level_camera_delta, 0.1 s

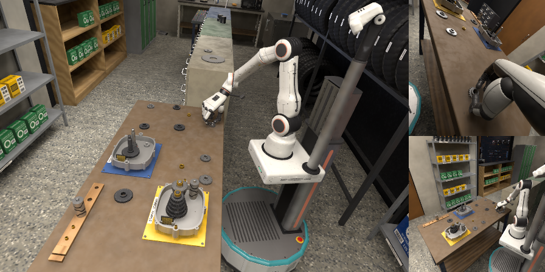R 129 828 1327, -3 100 -3, -79 -5 -61, 7, tips 24 45 155, 25 85 157, 9 62 105, -14 57 94, -31 55 84. Base. Camera 839, 6 57 82, 100 -10 0

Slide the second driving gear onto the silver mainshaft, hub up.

R500500500500500500493t501503499i501496498m500500497r500500497l501501497 B500500500
